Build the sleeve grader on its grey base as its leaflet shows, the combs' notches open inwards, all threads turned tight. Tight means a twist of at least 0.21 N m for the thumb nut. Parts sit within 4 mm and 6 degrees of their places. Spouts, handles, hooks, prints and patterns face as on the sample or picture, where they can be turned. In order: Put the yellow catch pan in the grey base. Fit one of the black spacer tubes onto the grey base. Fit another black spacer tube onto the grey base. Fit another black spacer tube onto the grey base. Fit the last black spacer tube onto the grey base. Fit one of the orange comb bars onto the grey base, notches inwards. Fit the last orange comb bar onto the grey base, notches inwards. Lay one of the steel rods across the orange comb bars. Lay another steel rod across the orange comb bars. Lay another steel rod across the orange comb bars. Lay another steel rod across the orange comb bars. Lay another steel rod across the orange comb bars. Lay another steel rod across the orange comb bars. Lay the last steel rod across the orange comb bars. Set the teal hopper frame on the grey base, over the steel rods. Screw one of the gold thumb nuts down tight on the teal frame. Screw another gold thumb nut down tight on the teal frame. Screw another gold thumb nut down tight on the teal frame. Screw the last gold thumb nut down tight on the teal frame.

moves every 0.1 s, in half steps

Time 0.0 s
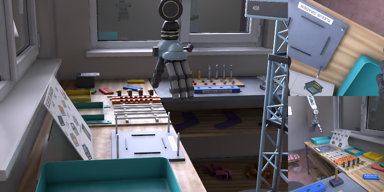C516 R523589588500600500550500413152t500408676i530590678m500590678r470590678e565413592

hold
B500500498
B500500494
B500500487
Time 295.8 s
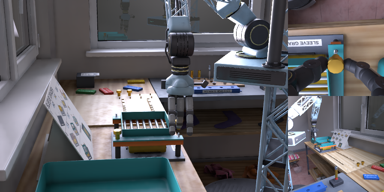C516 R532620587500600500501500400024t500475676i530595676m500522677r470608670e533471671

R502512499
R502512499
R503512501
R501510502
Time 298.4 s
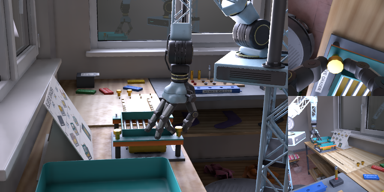C516 R532626587500600501407501463024t500474676i530595676m500522677r470608670e546465656

hold
R502500499498498501500t500510497m500487496
R503500501496494502500t500504499m500495499e496500510
R503500501498470501500t500499500m500499500
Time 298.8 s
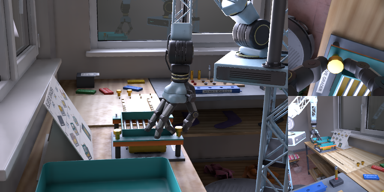C516 R533626587500600500407500463025t500474676i530595676m500522678r470608670e546465656

R500500500500444500500m500500499
R500500500500430500500t500499500m500500499
R505500502500432500500t500499500
R529500508500456500500t500498500m500501500
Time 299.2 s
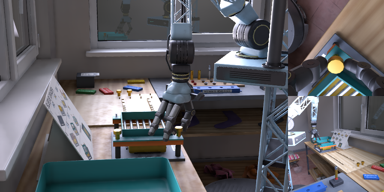C516 R533626587499600500430499428028t500473676i530595676m500524678r470608670e541467660

R548500511m500501500
R528500517t500499500
R491500521m500492498
R464500528m500488497
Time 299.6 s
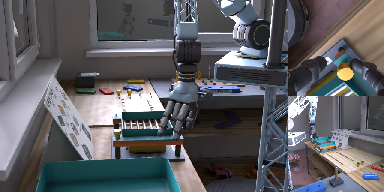C516 R537626588499600499437499422042t500471676i530595676m500536680r470608670e543466661

R458500530m500484497
R456500503m500482496e473518518
R457500468m500482496e469530498
R483502453500500500500i500502499m500491498r500501499e484524481
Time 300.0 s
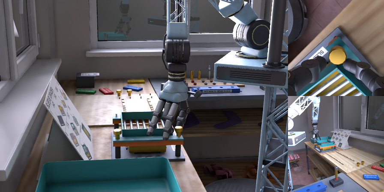C516 R530626590499600500436499423028t500471676i530595676m500523677r470608670e538469664

R515502457500500500500i500515492m500503501r500508494e503510471
R533500459i500515492m500508502r500507495
R532502457t500508499i500513492r500506496
R540502499t500512498i500506496r500507495
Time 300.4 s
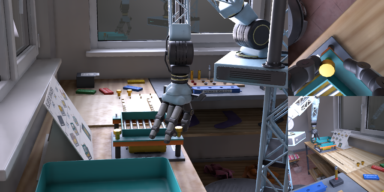C516 R532626583500600501437501423038t500462677i530608669m500523677r470612668e539471659

R548500550t500513497r500505496
R526498563i500503498r500505496
R488498539t500501500i500507495r500506495
R460502529t500498501
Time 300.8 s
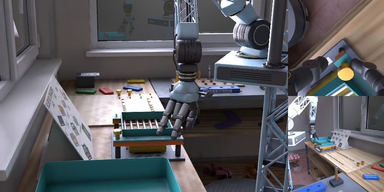C516 R539626588499600499437499422038t500474675i530613666m500535679r470616665e543466661

R456502531t500497501m500488498
R456502503m500486497
R457502463m500486497r500503497e472530494
R482502449i500502499m500494499r500504497
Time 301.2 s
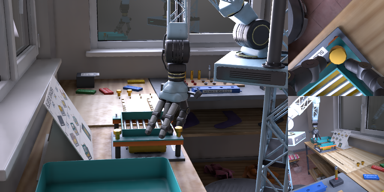C516 R528626589500600500436499423030t500471676i530618662m500524677r470618663e538469664

R514500460i500504497m500501501r500505496
R533498459m500504501
R533502459t500508499
R541502501t500512498
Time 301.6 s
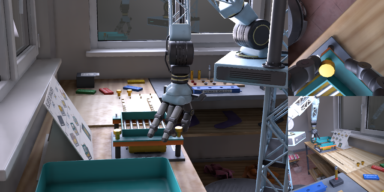C516 R533626582500600500437500423040t500462677i530622659m500526678r470623659e539471658

R548500550t500513497
R525498561
R487498538t500501500i500501499r500501499
R460502529t500498501
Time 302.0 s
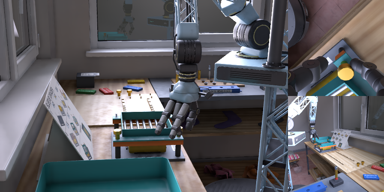C516 R538626588499600499437499422039t500474675i530622659m500536679r470623658e543466661

R458502530t500497501m500489498
R456502503i500501499m500486498e471520514
R455502464m500485497
R480502450m500494499
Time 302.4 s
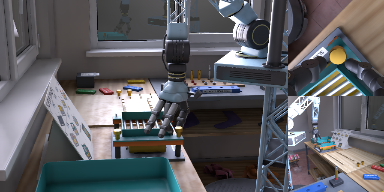C516 R528626589500600500436500423030t500471676i530623658m500525678r470624658e538469664

R516500459i500501499m500501500
R535498458m500504501
R533502459t500508499
R541502501t500512498
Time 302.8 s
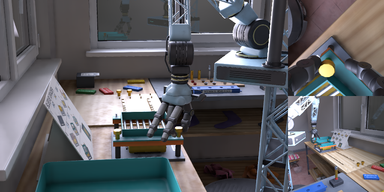C516 R533626581500600500436500423040t500462677i530624657m500526678r470624658e539471658

R548500550t500513497
R524498559t500507498
R485498538t500501500r500501499
R460502529t500498501e480506532
